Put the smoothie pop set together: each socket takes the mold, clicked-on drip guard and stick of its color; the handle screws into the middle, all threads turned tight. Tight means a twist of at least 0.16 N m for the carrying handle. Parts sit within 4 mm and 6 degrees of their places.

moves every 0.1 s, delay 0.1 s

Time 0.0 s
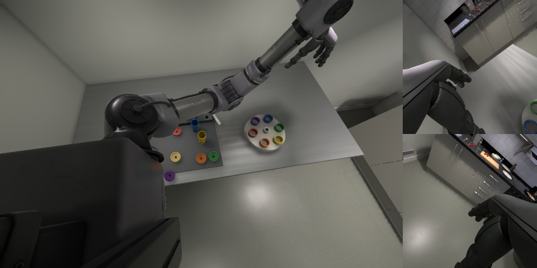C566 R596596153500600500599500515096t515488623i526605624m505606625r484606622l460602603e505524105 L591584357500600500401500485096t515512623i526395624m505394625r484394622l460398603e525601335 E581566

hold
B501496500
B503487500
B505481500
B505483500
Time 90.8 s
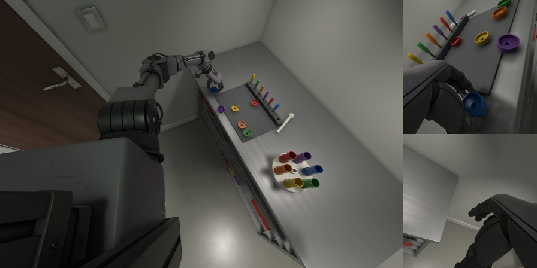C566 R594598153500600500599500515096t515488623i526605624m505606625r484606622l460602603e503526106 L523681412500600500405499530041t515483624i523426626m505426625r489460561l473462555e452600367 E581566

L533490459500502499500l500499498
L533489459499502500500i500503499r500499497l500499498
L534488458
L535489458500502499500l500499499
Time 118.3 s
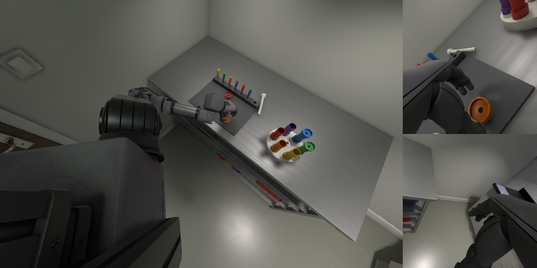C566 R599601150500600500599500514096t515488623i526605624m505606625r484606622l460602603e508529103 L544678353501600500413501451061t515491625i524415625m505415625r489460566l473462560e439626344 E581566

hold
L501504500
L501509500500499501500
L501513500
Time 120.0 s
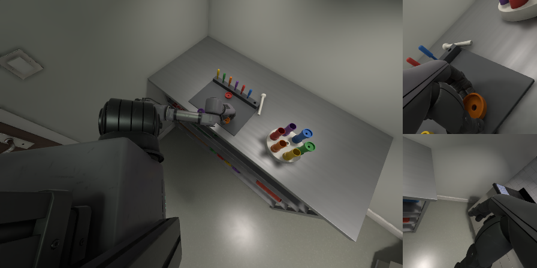C566 R599601150500600500599500514096t515488623i526605624m505606625r484606622l460602603e508529103 L544686353500600500413500450042t515484625i523427625m505426625r489460565l473462559e440634336 E581566

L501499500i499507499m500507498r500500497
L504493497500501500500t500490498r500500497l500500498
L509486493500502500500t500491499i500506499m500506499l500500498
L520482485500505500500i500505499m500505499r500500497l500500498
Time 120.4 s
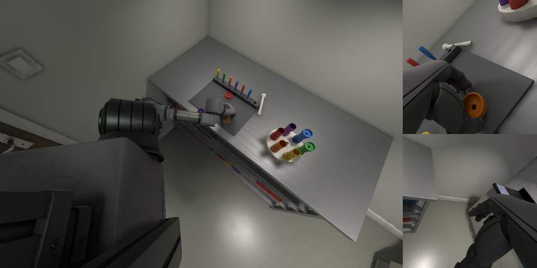C566 R599601150500600500599500514096t515488623i526605624m505606625r484606622l460602603e508529103 L545684352500600500413500451041t515483624i523427625m505427625r489460561l473462556e442635336 E581566

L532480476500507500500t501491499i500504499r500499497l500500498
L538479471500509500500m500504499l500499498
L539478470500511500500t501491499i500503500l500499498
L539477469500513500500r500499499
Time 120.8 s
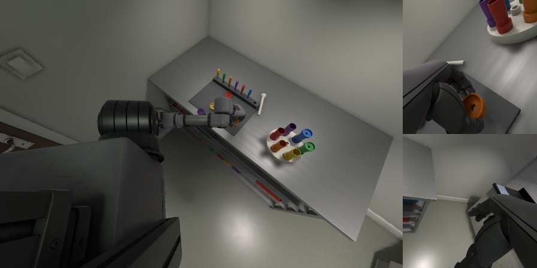C566 R599601150500600500599500514096t515488623i526605624m505606625r484606622l460602603e508529103 L558675342500600500408500462041t515484625i523428625m505427625r488459558l473462553e460648322 E581566

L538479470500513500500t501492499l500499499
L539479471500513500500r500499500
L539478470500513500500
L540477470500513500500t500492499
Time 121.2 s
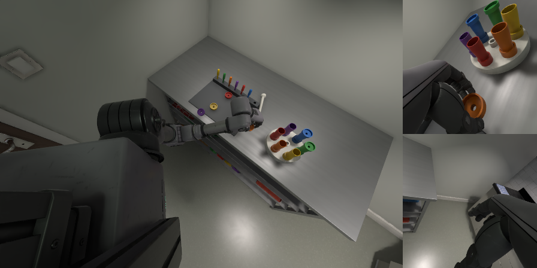C566 R599601150500600500599500514096t515488623i526605624m505606625r484606622l460602603e508529103 L575665329500600501402500480041t515484625i523428626m505427625r488458557l472461552e483652307 E581566

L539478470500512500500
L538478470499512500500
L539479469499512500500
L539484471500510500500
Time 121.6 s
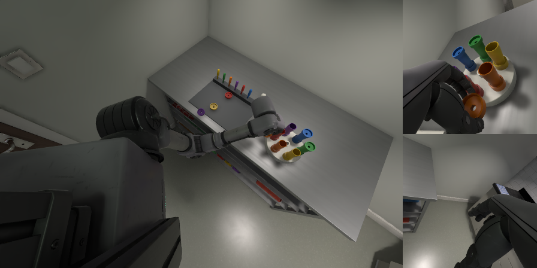C566 R599601150500600500599500514096t515488623i526605624m505606625r484606622l460602603e508529103 L592656315500600500400500499041t515484625i523428626m505427625r488458557l472461552e505647294 E581566

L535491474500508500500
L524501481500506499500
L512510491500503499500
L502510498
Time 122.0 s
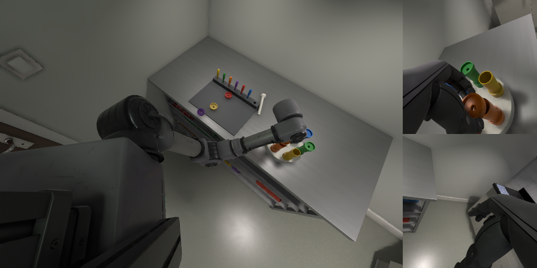C566 R600601150500600500599500514096t515488623i526605624m505606625r484606622l460602603e508529103 L605654306500600500401500510041t515484625i523428626m505427625r488458557l472461552e514643287 E581566

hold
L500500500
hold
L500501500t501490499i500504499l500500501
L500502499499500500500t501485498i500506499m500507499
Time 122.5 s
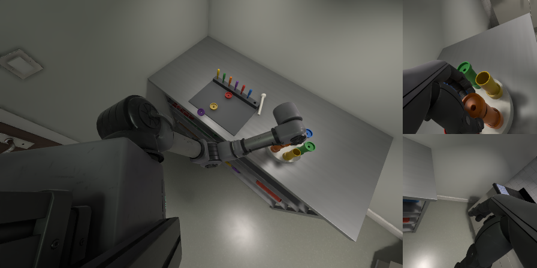C566 R599601150500600500599500514096t515488623i526605624m505606625r484606622l460602603e508529103 L606655305500600500401500510041t515483625i523428625m505427625r488458557l472461552e514643287 E581566

L500504499498500500500t501484497i500507498m500508498r500500499l500500499
L500506500t501484497i499508498
L500506500r500499499l500499498
L500506500m500509498
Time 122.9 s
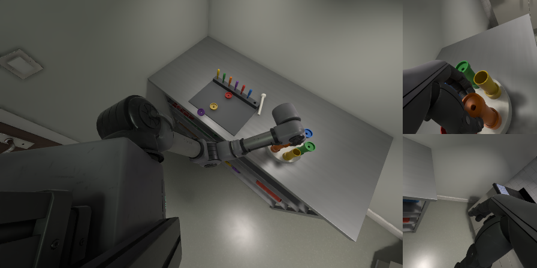C566 R599601150500600500599500514096t515488623i526605624m505606625r484606622l460602603e508529102 L606658305500600498401500510040t515483624i523428625m505427626r488458557l472460551e513643287 E581566

L500506500
L500505500
L500506500
L499507500
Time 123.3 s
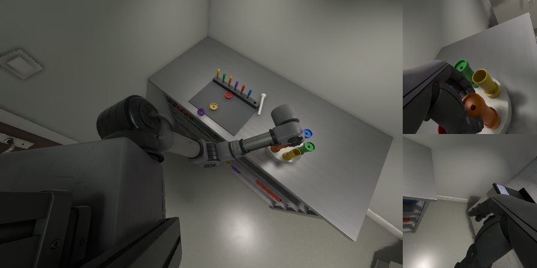C566 R600601150500600500599500514096t515488623i526605624m505606625r484606622l460602603e508529102 L606659305501600498401501510040t515483624i523429625m505427625r488457556l472460551e512644287 E581566

L499500500
hold
hold
hold
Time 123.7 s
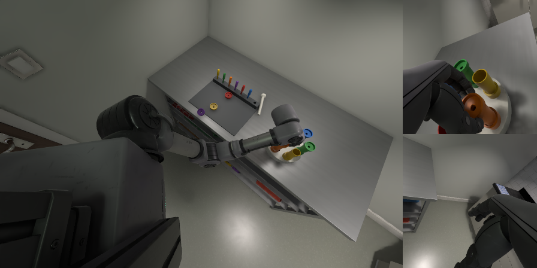C566 R599601150500600500599500514096t515488623i526605624m505606625r484606622l460602603e508529102 L606659305500600498401501510040t515483624i523428625m505427626r488457556l472460551e513644287 E581566

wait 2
L499501500t501490499i500504500m500505499
L499500500t500498500i500501500m500501500
Lt500501500i500499500m500499500
hold
Lt500501500i500499500m500499500
Li500499500m500499500
Lt500504500i500496500m500496500
Lt500503500
Lt500502500i500496500m500496500r500501502l500501502
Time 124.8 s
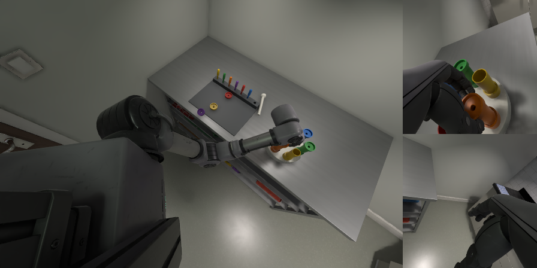C566 R599601150500600500599500514096t515488623i526605624m505606625r484606622l460602603e508529103 L605659305500600498401500510048t514487624i523425625m505423626r488457556l472460551e512644287 E581566

Lt500499500r500502506l500501504
L500498500t501500500i500496500m500497500r500503507l500501504
L500493500t501501500i500495500m500496500r500502506l500501505
L497489500r500501504l500501504
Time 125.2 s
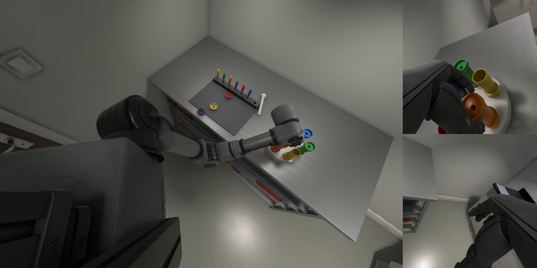C566 R599601150500600500599500514096t515488623i526605624m505606625r484606622l460602603e508529103 L605658305500600498401500510052t515488624i523420625m505420626r489460563l473461555e513643287 E581566

L490489501l500501504
L483492502l500501502
L479499503r500500501
L481505503
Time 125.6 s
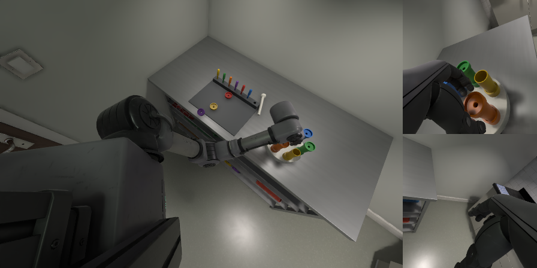C566 R599601150500600500599500514096t515488623i526605624m505606625r484606622l460602603e508529103 L600654306501600498401501510056t515489624i524417625m505417626r489460565l473462559e509646288 E581566

L490508502
L497507501
L499505500
hold
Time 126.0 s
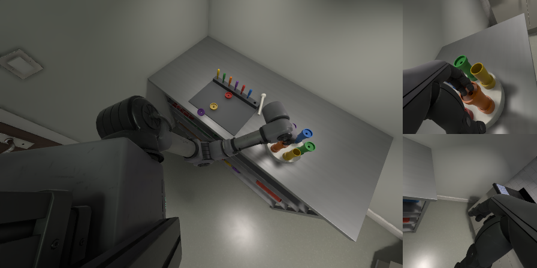C566 R599601150500600500599500514096t515488623i526605624m505606625r484606622l460602603e508529103 L596657306500600498401501510056t515489624i524417625m505417626r489460566l473462559e506647289 E581566

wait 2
L500501500
L500502500
L500504500m500500499
L499506500
L498508499m500499500
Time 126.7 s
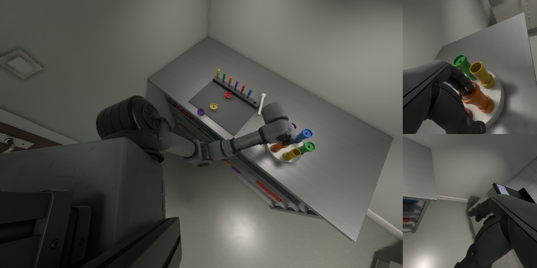C566 R599601150500600500599500514096t515488623i526605624m505606625r484606622l460602603e508529102 L596658306501600498401501510056t515489624i524417625m505418625r489460566l473462559e505648288 E581566

L497509499
L496511499m500499501
L496513500i500500501
L495515499m500499502
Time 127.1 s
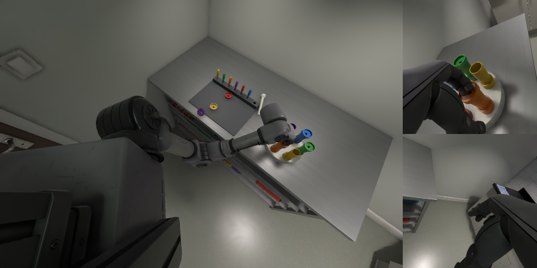C566 R600601150500600500599500514096t515488623i526605624m505606625r484606622l460602603e508529102 L596658306503600498401503510056t515489624i524417625m505418624r489460566l473462559e504648288 E581566

L494517499
L494519499
L493521499m500499502
L498501499500500501500
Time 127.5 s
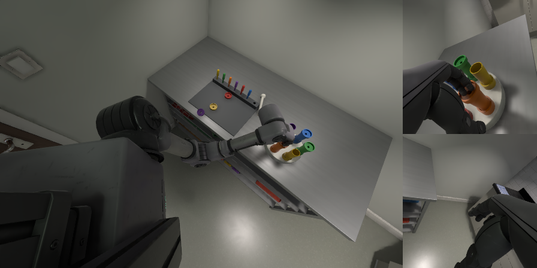C566 R600601150500600500599500514096t515488623i526605624m505606625r484606622l460602603e508529102 L596659306506600498401506510056t515489624i524417625m505417624r489460566l473462559e502649288 E581566

L498501499500500501500
Lm500499502
Lm500500501
hold
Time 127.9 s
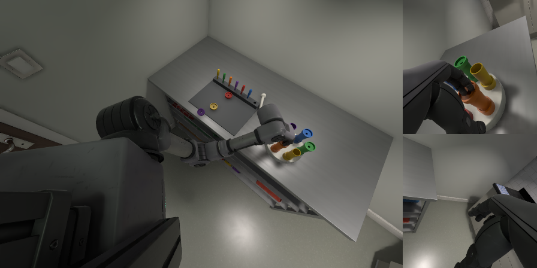C566 R600601150500600500599500514096t515488623i526605624m505606625r484606622l460602603e508529103 L596658306507600498401507510057t515489624i524417626m505417626r489460566l473462559e502649288 E581566

hold
L499494501500499502500t500502500i500498500m500498500
L497488505500497502500t500503500m500496500
L492492518500491500500m500498499
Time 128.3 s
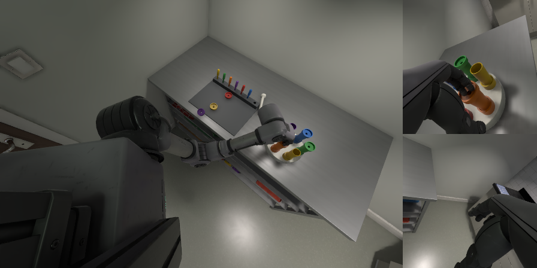C566 R599601150500600500599500514096t515488623i526605624m505606625r484606622l460602603e508529103 L596656307505600498401505509058t515490624i524416626m505416626r489460566l473462559e504648289 E581566

L485502530499485500500
L483507533499483501500
L485507532500482501500
L486507531500481501500
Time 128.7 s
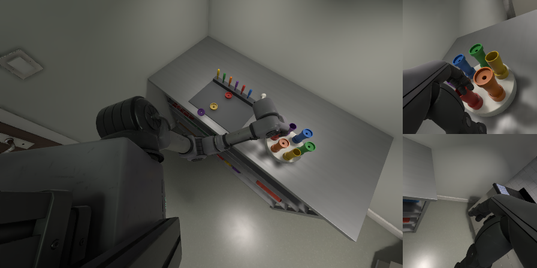C566 R599601150500600500599500514096t515488623i526605624m505606625r484606622l460602603e508529102 L590657319505600498401504487061t515492624i524416626m505414625r489460566l473462559e496650298 E581566

L485507529500481500500
L486507528500481500500
L487507527500481501500
L488506526500481501500
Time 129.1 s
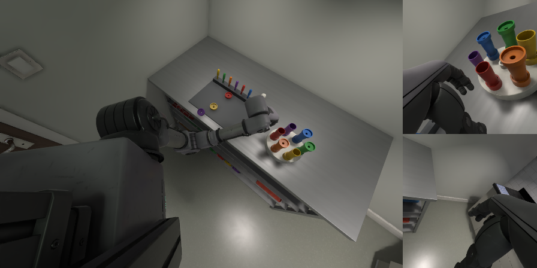C566 R599601150500600500599500514096t515488623i526605624m505606625r484606622l460602603e508529102 L584660332504600499409504459061t515492624i524415626m505414625r489460566l473462559e490651304 E581566

L488506525499481500500
L487507525500481500500
L488506524500482501500
L489506524500482501500
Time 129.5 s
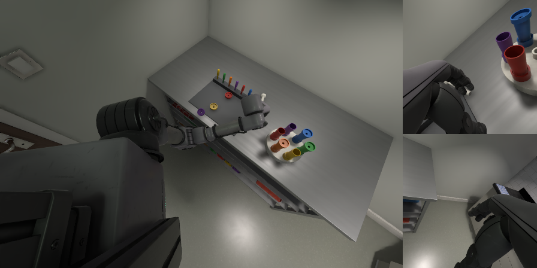C566 R599601150500600500599500514096t515488623i526605624m505606625r484606622l460602603e508529102 L579662342504600499422503438061t515492624i524415626m505414625r489460566l473462559e487651308 E581566

L489505525500481501500
L488506524500481501500
L488506524500481501500
L489506523500481501500
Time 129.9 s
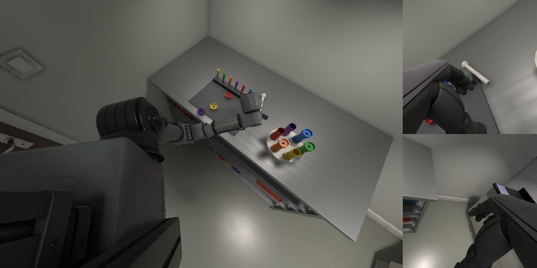C566 R599601150500600500599500514096t515488623i526605624m505606625r484606622l460602603e508529103 L573665354503600500446501416061t515492624i524415626m505414625r489460566l473462559e485649315 E581566

L489505524500481500500
L488505525500481500500
L487506525500481501500
L488506524500482501500
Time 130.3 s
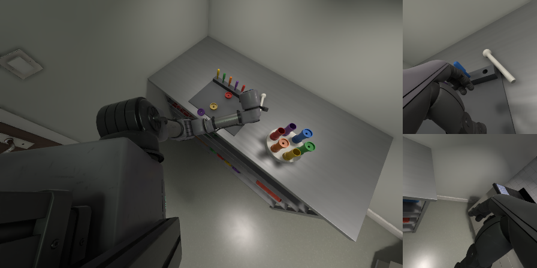C566 R599601150500600500599500514096t515488623i526605624m505606625r484606622l460602603e508529103 L568668364503600500472501404061t515492624i524415626m505414625r489460566l473462559e486647320 E581566

L488506524499482501500
L488506526499481501500
L488506526500481500500
L487507527500481501500
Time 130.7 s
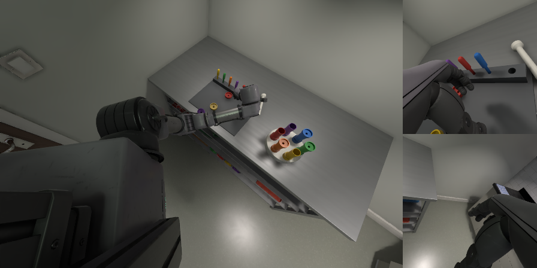C566 R599601150500600500599500514096t515488623i526605624m505606625r484606622l460602603e508529102 L563670375502600499500499400061t515492624i524415626m505414625r489460566l473462559e487644325 E581566

L486507529500481501500
L486506530500481501500
L485507531500481501500
L485507532500482500500
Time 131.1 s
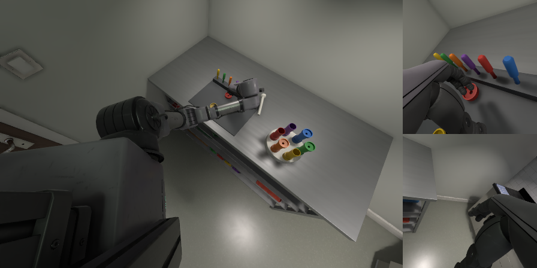C566 R599601150500600500599500514096t515488623i526605624m505606625r484606622l460602603e508529102 L557673388501600499528499404061t515492624i524415626m505414625r489460566l473462559e490639331 E581566

L484508532500483500500
L488510523500488500500
L494510513500493501500
L497507505
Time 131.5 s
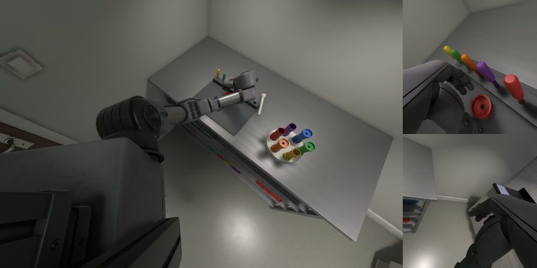C566 R599601150500600500599500514096t515488623i526605624m505606625r484606622l460602603e508529102 L551677400501600499548498412061t515492624i524415626m505414625r489460566l473462559e493635335 E581566

hold
L500500500
hold
hold
L501504500
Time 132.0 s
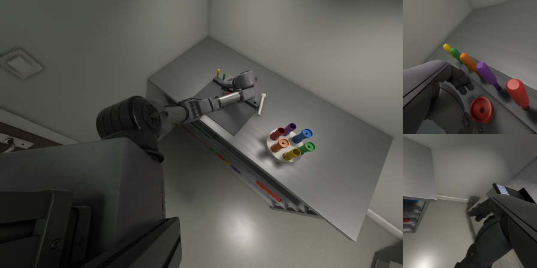C566 R599601150500600500599500514096t515488623i526605624m505606625r484606622l460602603e508529103 L551678400501600499549499413061t515492624i524415626m505414625r489460566l473462559e493635335 E581566

L501509500501500500500
L501513500
L501514500501500500500t500498500m500502500
L501512500t500495500i500504500m500505500
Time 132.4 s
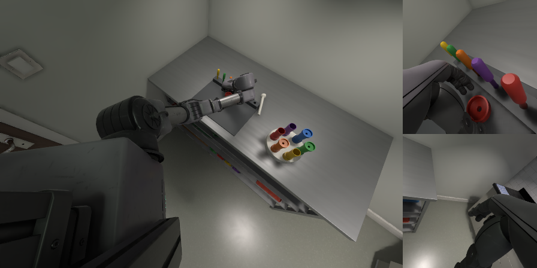C566 R599601150500600500599500514096t515488623i526605624m505606625r484606622l460602603e508529103 L551683400500600500550499413061t515492624i524415626m505414625r489460566l473462559e494636333 E581566

L500509500m500505500
L500505500t500495500m500505500
Lt500496500i500504500m500505500
Lt500496500i500505500m500505500
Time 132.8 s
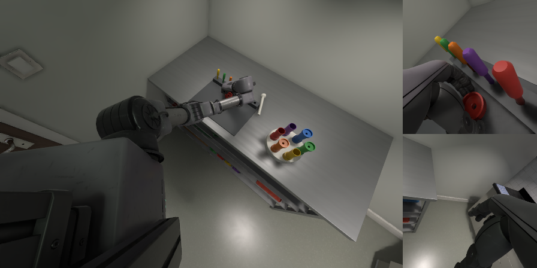C566 R599601150500600500599500514096t515488623i526605624m505606625r484606622l460602603e508529103 L552686400501600500549500413051t515486624i524419626m505420625r489460566l473462559e495636332 E581566

Lt500496500i499505500m500505500
Lt500496500i499506500m500505500
Lt499500500i499507500m500501500
Lt500501500i499507500
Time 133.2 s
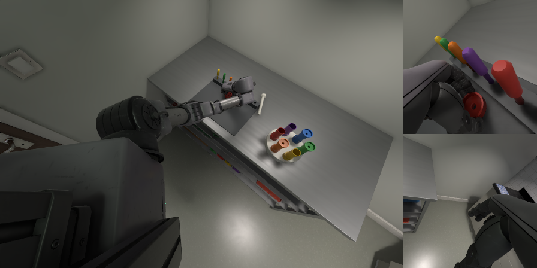C566 R599601150500600500599500514096t515488623i526605624m505606625r484606622l460602603e508529103 L552686400501600500549500413043t515483625i523425626m505425626r489460566l473462559e495636332 E581566

Lt500495499i500502499m500502499
Lt501489499i500503499m500504499r500500498l500500498
Lt501485498i500504499m500506499r500500497
L500499499t501488499m500505499l500500497
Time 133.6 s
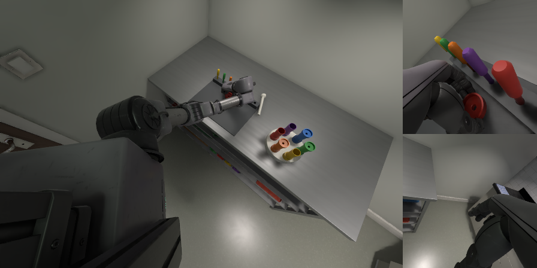C566 R599601150500600500599500514096t515488623i526605624m505606625r484606622l460602603e508529103 L551686400501600500549500413042t515484624i523427626m505426625r489460566l473462559e495636332 E581566

L503492496t501490499i500506499m500506499r500500497
L507485491500501500500t501491499r500500497l500500498
L517479479500502500500t501492499m500505499l500500498
L524477468500503500500i500505499r500500497l500500498
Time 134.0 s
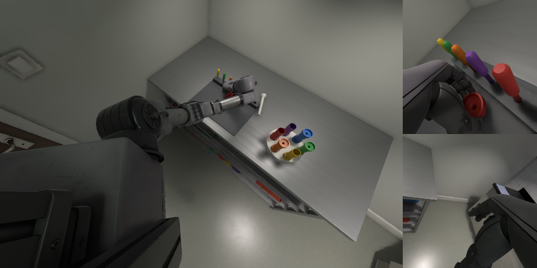C566 R599601150500600500599500514096t515488623i526605624m505606625r484606622l460602603e508529103 L554681398501600500549500413041t515483625i523427626m505426625r489460561l473462555e496637331 E581566

L529474462500504500500l500499498
L528474462500505500500t500492499i500504499m500504499r500499498l500499498
L529474461500505500500
L529476460499505501500r500499499l500499499
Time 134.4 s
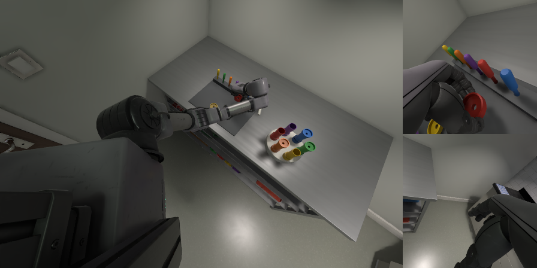C566 R599601150500600500599500514096t515488623i526605624m505606625r484606622l460602603e508529103 L566670381501600501543500410041t515483625i523427625m505426625r488459558l473461553e505639321 E581566

L531477458499506500500r500499499
L531480459500506500500
L531483459500505500500
L532485458500505500500
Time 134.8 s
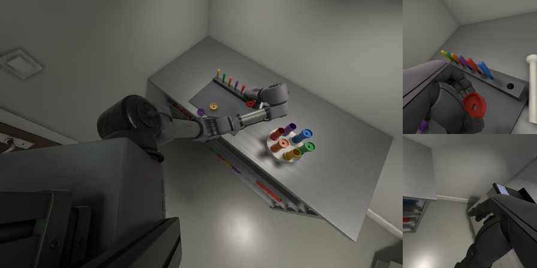C566 R599601150500600500599500514096t515488623i526605624m505606625r484606622l460602603e508529103 L579660363501600500535500406041t515483625i523427625m505426625r488458557l472461552e517637308 E581566

L532488457500506500500
L532491455499506500500
L532494457500505500500
L533495456500505500500
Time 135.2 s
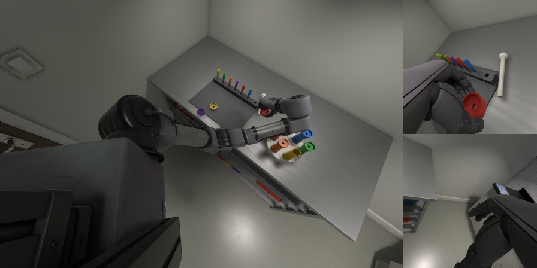C566 R599601150500600500599500514096t515488623i526605624m505606625r484606622l460602603e508529103 L593655344500600500527500404041t515483625i523427625m505426625r488458557l472461552e527632293 E581566

L533496456500504500500
L529497460500503500500
L521501472500503500500
L512505484
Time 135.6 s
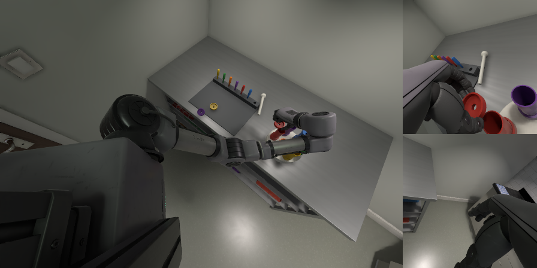C566 R599601150500600500599500514096t515488623i526605624m505606625r484606622l460602603e508529103 L606654326500600501522501402041t515483625i523427625m505426625r488458557l472461552e534624282 E581566

L505505493
L502502498499500499500
hold
hold
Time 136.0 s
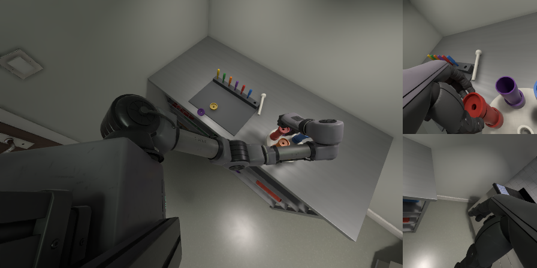C566 R599601150500600500599500514096t515488623i526605624m505606625r484606622l460602603e508529103 L608655323500600500521500402041t515483625i523427625m505426625r488458557l472461552e535624281 E581566

Lt501490499m500505499r500500501l500500501
L500502501499500503500t501486498i499507499m500507498
L501504501498500505500t502484497m500508497r500499499l500500499
L501504501i499508499l500499499
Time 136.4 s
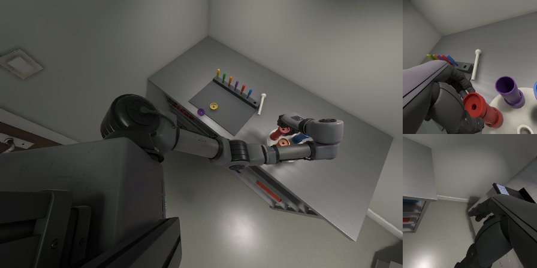C566 R599601150500600500599500514096t515488623i526605624m505606625r484606622l460602603e508529103 L608656323498600499521499402041t515483625i523427625m505426625r488458558l472461553e536622282 E581566

L500506500t501484497m500508498r500499498
L499506500500500501500l500499499
L500506500
L500505500
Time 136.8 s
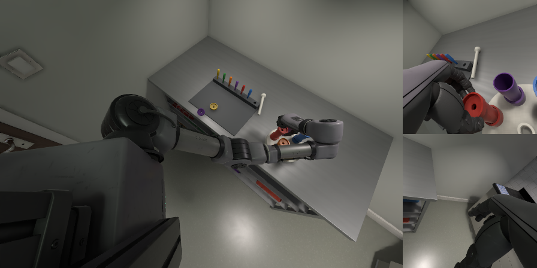C566 R599601150500600500599500514096t515488623i526605624m505606625r484606622l460602603e508529103 L608658323495600498521499402040t515482624i523427626m505426625r488457556l472460551e537622282 E581566

L500506500
L499507500
L499500500
hold
